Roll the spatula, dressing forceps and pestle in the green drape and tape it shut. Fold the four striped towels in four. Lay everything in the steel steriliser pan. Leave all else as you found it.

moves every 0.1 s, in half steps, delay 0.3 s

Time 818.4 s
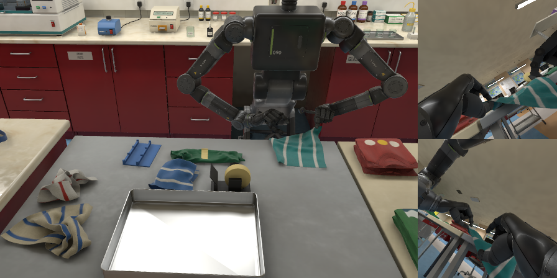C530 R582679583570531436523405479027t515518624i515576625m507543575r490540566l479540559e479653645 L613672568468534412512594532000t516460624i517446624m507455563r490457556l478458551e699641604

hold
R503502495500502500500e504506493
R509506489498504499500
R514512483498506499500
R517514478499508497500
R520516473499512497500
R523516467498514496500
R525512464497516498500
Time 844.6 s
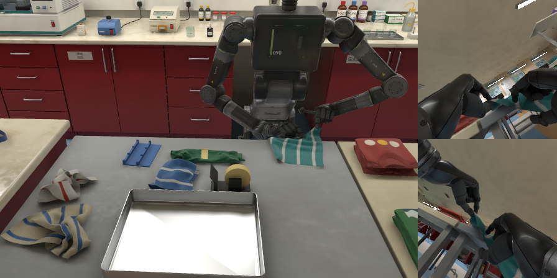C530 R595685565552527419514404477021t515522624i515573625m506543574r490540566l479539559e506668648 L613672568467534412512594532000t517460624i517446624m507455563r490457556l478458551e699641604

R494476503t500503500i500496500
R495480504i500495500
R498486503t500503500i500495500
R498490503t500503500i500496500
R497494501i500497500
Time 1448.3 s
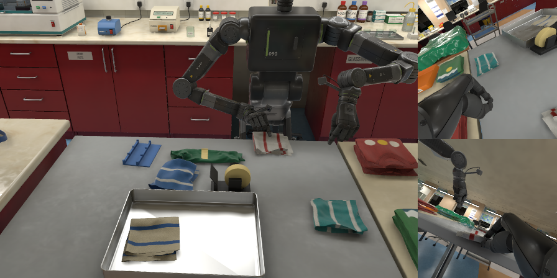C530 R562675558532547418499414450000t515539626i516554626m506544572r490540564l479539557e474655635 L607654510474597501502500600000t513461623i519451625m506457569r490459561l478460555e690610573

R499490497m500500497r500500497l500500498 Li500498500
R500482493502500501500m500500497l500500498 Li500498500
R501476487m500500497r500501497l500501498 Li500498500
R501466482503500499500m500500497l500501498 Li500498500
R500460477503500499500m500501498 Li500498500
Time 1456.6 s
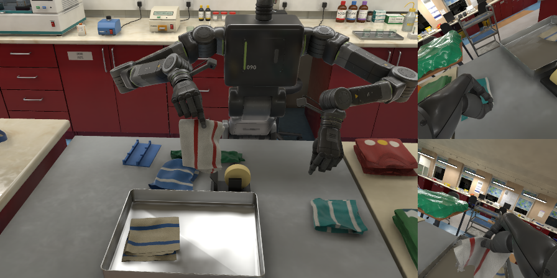C530 R499609458534578447499444417000t515539626i517553626m506545563r490543556l478542551e428613555 L580654468474597501502500600000t513461623i519451625m506457569r490459561l478460555e663610531

Li500498500
R501498494 Li500498500
R502498485 Li500498500
R503500474502500501500 Li500498500
R504500465 Li500498500
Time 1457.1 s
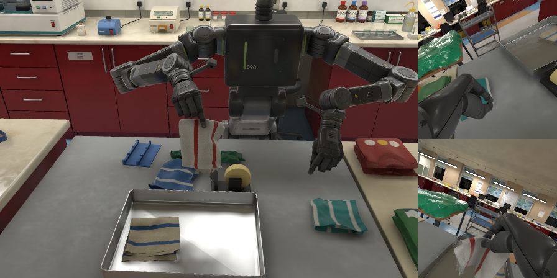C530 R499609458534578447499444417000t515539626i517553626m506545563r490543556l478542551e428613555 L580654468474597501502500600000t513461623i519451625m506457569r490459561l478460555e663610531

R503502455503500499500 Li500498500
R505504447503500499500 Li500498500
R504506445503502499500 Li500498500
R505508443503502499500 Li500498500
R504508445502500501500 Li500498500
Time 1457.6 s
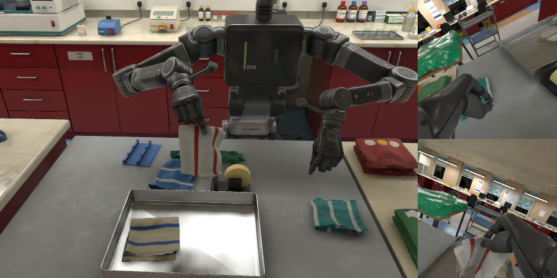C530 R499610450534579448499445416000t515539626i517553626m506545563r490543556l478542551e432614550 L580654468474597501502500600000t513461623i519451625m506457569r490459561l478460555e663610531

R504510445503500502500 Li500498500
R504510445 Li500498500
R506512446503502499500 Li500498500
R506514446 Li500498500
R506516446503500499500e533492466 Li500498500
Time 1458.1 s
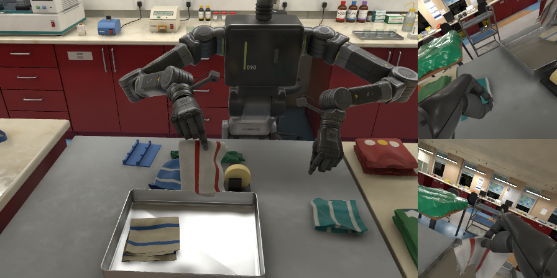C530 R501613434533581451499448414000t515539626i517553626m506545563r490543556l478542551e441614538 L580654468474597501502500600000t513461623i519451625m506457569r490459561l478460555e663610531

R506518446 Li500498500
R505518447 Li500498500
R507524448 Li500498500
R504526449502502501500 Li500498500
R506526450 Li500498500
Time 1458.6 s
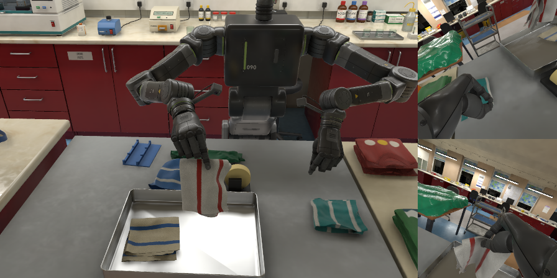C530 R502618420534581453499450413000t515539626i517553626m506545563r490543556l478542551e450613530 L580654468474597501502500600000t513461623i519451625m506457569r490459561l478460555e663610531

R505524452502500501500 Li500498500
R505528455 Li500498500
R503530455 Li500498500
R503534455500502500500 Li500498500
R503536458501502498500 Li500498500
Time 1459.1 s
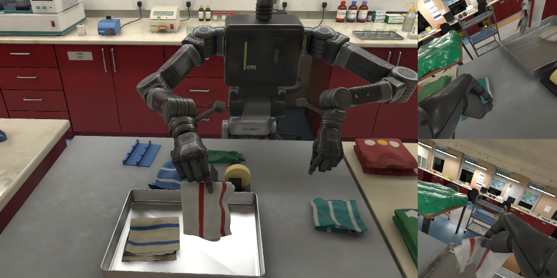C530 R503625408533582454499452412000t515539626i517553626m506545563r490543556l478542551e458613524 L581654468474597501502500600000t513461623i519451625m506457569r490459561l478460555e663610531

R505534464 Li500498500
R503526471500500500500 Li500498500
R500520479 Li500498500
R499514486 Li500498500
R501508494 Li500498500
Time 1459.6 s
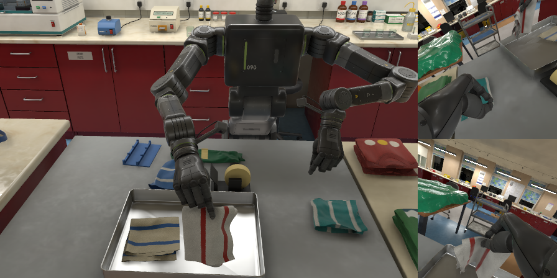C530 R504634398534583455498453412000t515539626i517553626m506545563r490543556l478542551e471611518 L581654468474597501502500600000t513461623i519451625m506457569r490459561l478460555e663610531

Li500498500
Li500498500
Li500498500
Li500498500
Li500498500
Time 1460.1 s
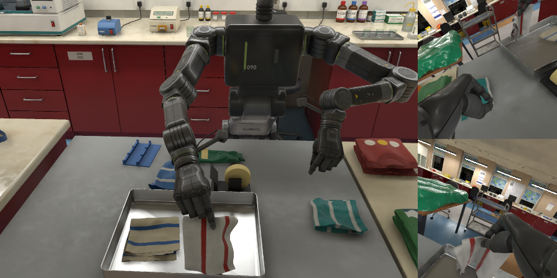C530 R505637394534583455498453412000t515539626i517553626m506545563r490543556l478542551e478610515 L581654468474597501502500600000t513461623i519451625m506457569r490459561l478460555e663610531

R498496503 Li500498500
R497496505 Li500498500
Li500498500
Li500498500
Li500498500
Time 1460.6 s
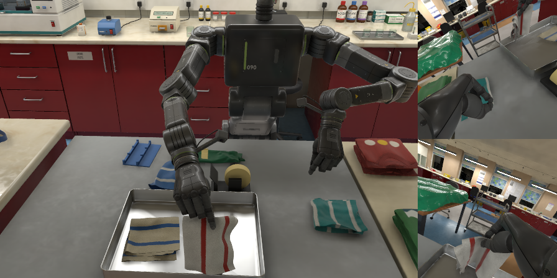C530 R504637394533583455498452412000t515539626i517553626m506545563r490543556l478542551e478610515 L581654468474597501502500600000t513461623i519451625m506457569r490459561l478460555e663610531

Li500498500
Li500498500
Li500498500
R500500504 Li500498500
R501504503502500501500 Li500498500
R502510504 Li500498500
R504512505 Li500498500
R504518509 Li500498500
R505518512 Li500498500
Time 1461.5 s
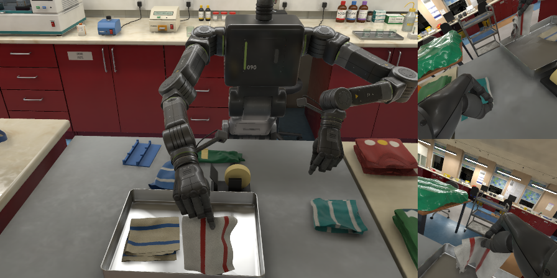C530 R504637395533583455498453412000t515539626i517553626m506545563r490543556l478542551e478610515 L581654468474597501502500600000t513461623i519451625m506457569r490459561l478460555e663610531

R502518520 Li500498500
R503516527 Li500498500
R503512534501500498500e456520521 Li500498500
R502510536 Li500498500
R501506535 Li500498500
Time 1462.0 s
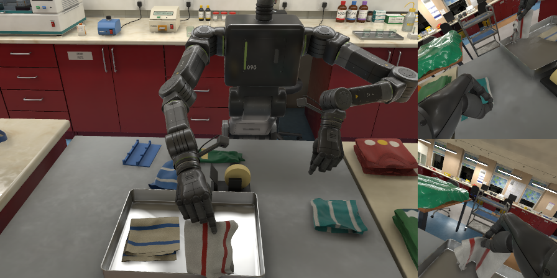C530 R505642397533583455499453412000t515539626i517553626m506545563r490543556l478542551e475614517 L581654468474597501502500600000t513461623i519451625m506457569r490459561l478460555e663610531

R501506535500500500500 Li500498500
R501506535 Li500498500
R501508535 Li500498500
R502508533 Li500498500
R502508533 Li500498500
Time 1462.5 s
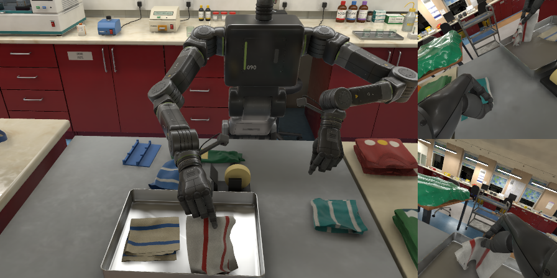C530 R506645404533583456498453412000t515539626i517553626m506545563r490543556l478542551e467618522 L581654468474597501502500600000t513461623i519451625m506457569r490459561l478460555e663610531

R503510532 Li500498500
R501510531 Li500498500
R501512531 Li500498500
R501514531 Li500498500
R500514528 Li500498500
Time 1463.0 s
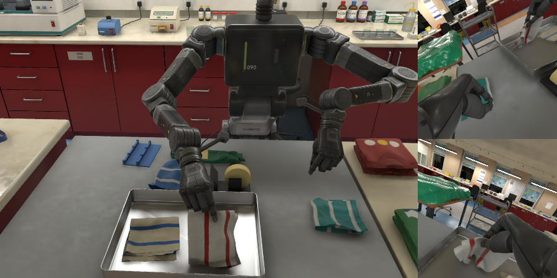C530 R506647412533583455498453412000t515539626i517553626m506545563r490543556l478542551e460624527 L581654468474597501502500600000t513461623i519451625m506457569r490459561l478460555e663610531

R500514523 Li500498500
R501510519 Li500498500
R501508514 Li500498500
R501504510 Li500498500
Li500498500
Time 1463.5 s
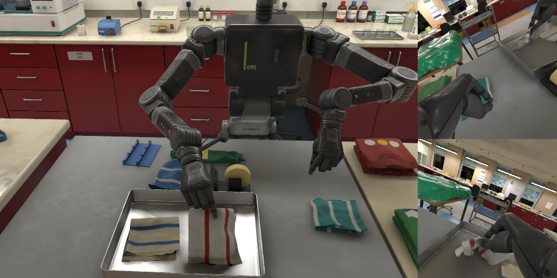C530 R506651418533583455498453412000t515539626i517553626m506545563r490543556l478542551e457628532 L581654468474597501502500600000t513461623i519451625m506457569r490459561l478460555e663610531

R501498503 Li500498500
Li500498500
Li500498500
Li500498500
Li500498500
Li500498500
R500498500 Li500498500
Li500498500
Li500498500
Li500498500
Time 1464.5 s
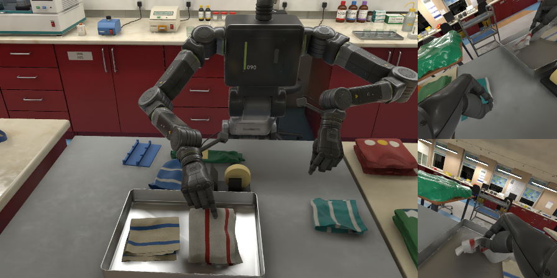C530 R506653420533583456498454411000t515539626i517553626m506545563r490543556l478542551e456629534 L581654468474597501502500600000t513461623i519451625m506457569r490459561l478460555e663610531

Li500498500
R501496503 Li500498500
R503492499 Li500498500
R502486497 Li500498500
R502480492 Li500498500
R504476489 Li500498500
R506470482 Li500498500
R509466477 Li500498500
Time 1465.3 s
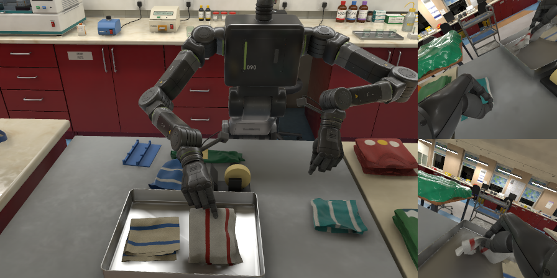C530 R506652419533583456498453412000t515539626i517553626m506545563r490543556l478542551e457629533 L580654468474597501502500600000t513461623i519451625m506457569r490459561l478460555e663610531

R510464475 Li500498500
R512466475 Li500498500
R511468474 Li500498500
R513472473 Li500498500
R514472471 Li500498500
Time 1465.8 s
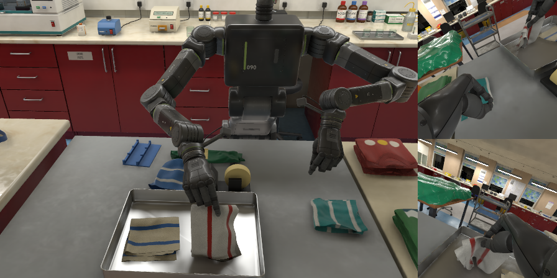C530 R508645414533583456498454411000t515539626i517553626m506545563r490543556l478542551e460625528 L581654468474597501502500600000t513461623i519451625m506457569r490459561l478460555e663610531

R517472471e530470471 Li500498500
R518474469e535468472 Li500498500
R519480467 Li500498500
R519488467 Li500498500
R516496468 Li500498500
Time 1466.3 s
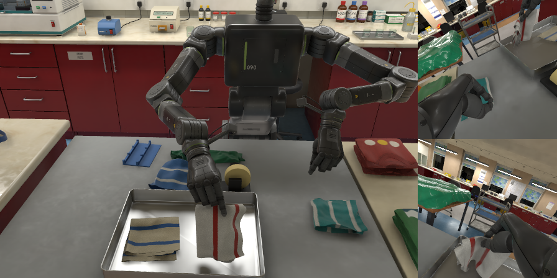C530 R511639407533583456498454411000t515539626i517553626m506545563r490543556l478542551e466619522 L581654468474597501502500600000t513461623i519451625m506457569r490459561l478460555e663610531

R514500471 Li500498500
R512504475 Li500498500
R510504483 Li500498500
R506504490 Li500498500
R502502497 Li500498500
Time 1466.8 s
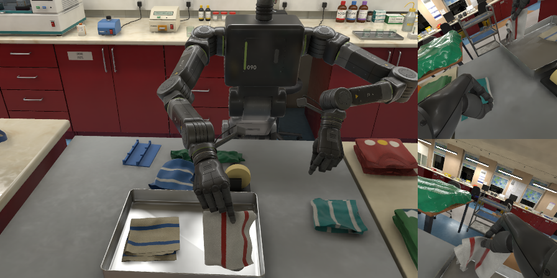C530 R516637398533583456498454411000t515539626i517553626m506545563r490543556l478542551e477612516 L581654468474597501502500600000t513461623i519451625m506457569r490459561l478460555e663610531

Li500498500
Li500498500
Li500498500
Li500498500
Li500498500
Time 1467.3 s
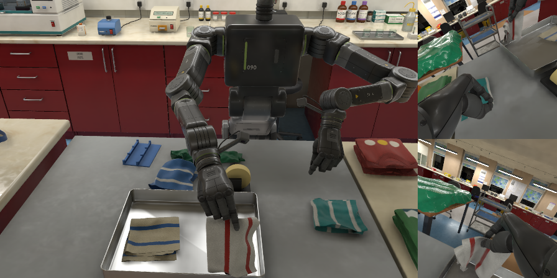C530 R518638395533583456498454411000t515539626i517553626m506545563r490543556l478542551e483611514 L581654468474597501502500600000t513461623i519451625m506457569r490459561l478460555e663610531

Li500498500
Li500498500
Li500498500
Li500498500
Li500498500
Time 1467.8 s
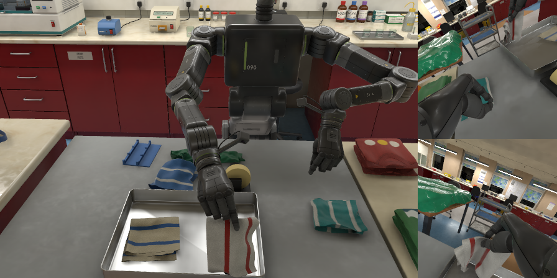C530 R518638395533583456498454411000t515539626i517553626m506545563r490543556l478542551e483611514 L581654468474597501502500600000t513461623i519451625m506457569r490459561l478460555e663610531

Li500498500
R499498502 Li500498500
R499502502 Li500498500
R498506503498500499500 Li500498500
R494510503 Li500498500
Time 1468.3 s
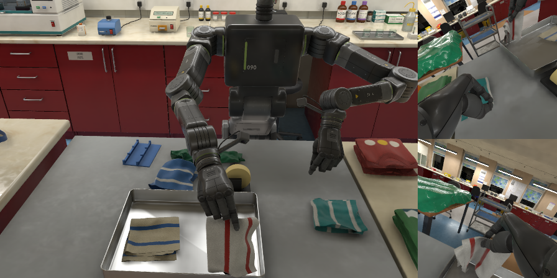C530 R517638395533583456498454411000t515539626i517553626m506545563r490543556l478542551e483611514 L581654468474597501502500600000t513461623i519451625m506457569r490459561l478460555e663610531

R489512503 Li500498500
R488514505 Li500498500
R483514509 Li500498500
R477512512 Li500498500
R473508515 Li500498500
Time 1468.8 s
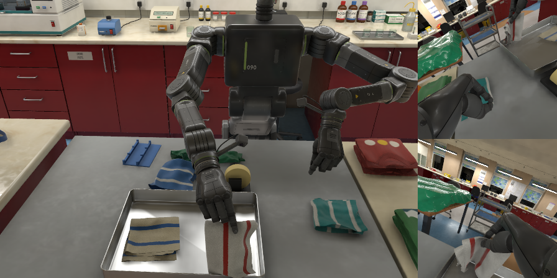C530 R516641395534583455498453412000t515539626i517553626m506545563r490543556l478542551e484612514 L581654468474597501502500600000t513461623i519451625m506457569r490459561l478460555e663610531

R475506516 Li500498500
R474506517 Li500498500
R477508519 Li500498500
R476506521 Li500498500
R478506522 Li500498500
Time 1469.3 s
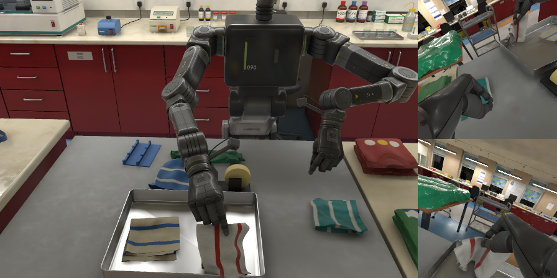C530 R511644397534583455498453412000t515539626i517553626m506545563r490543556l478542551e477615517 L581654468474597501502500600000t513461623i519451625m506457569r490459561l478460555e663610531

R482504524 Li500498500
R488504525 Li500498500
R492506526e470510515 Li500498500
R497506526 Li500498500
R497506529 Li500499500
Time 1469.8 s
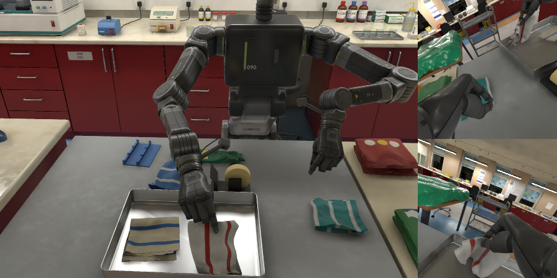C530 R506646402533583455498453412000t515539626i517553626m506545563r490543556l478542551e469619521 L581654468474597501502500600000t513461623i519451625m506457569r490459561l478460555e663610531

R498504527
R499502522 Li500498500
R499502518 Li500498500
R502500513 Li500498500
Li500498500
